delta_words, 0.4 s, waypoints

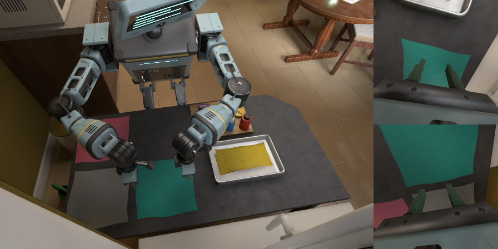R -220 828 328, 0 100 -1, 15 -1 -99, 52. L -10 826 356, 1 100 -2, 14 -2 -99, 52. Base. Camera 925, -1 81 58, 100 1 0

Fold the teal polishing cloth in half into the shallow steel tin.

R right 7 down 83 near 4 tipaway 1 L right 5 down 83 near 3 ccw 1 B500500500
